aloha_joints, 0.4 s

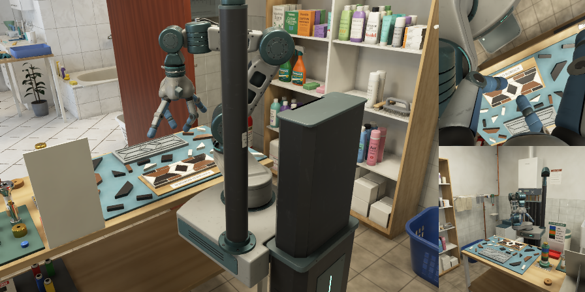R joints 27 -72 -38 130 1 88 32, 317 35 1093, 0 0 -100, 98 22 0, 28, tips 0 -23 156, 124 0 138, 0 24 156, -124 0 138. Torso joints 588. Base. Camera -563 653 1510, 68 -60 -42, -67 -74 -3
[0.469, -1.264, -0.663, 2.268, 0.009, 1.535, 0.565, 0.18, 0.000, -0.023, 0.156, 0.124, 0.000, 0.138, 0.000, 0.024, 0.156, -0.124, 0.000, 0.138, 0.588, 0.000, 0.000, 0.000]

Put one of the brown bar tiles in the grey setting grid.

[0.674, -1.141, -0.631, 2.342, -0.024, 1.431, 0.594, 0.19, 0.000, -0.024, 0.157, 0.125, 0.000, 0.138, 0.000, 0.025, 0.157, -0.125, 0.000, 0.138, 0.586, 0.000, 0.000, 0.000]
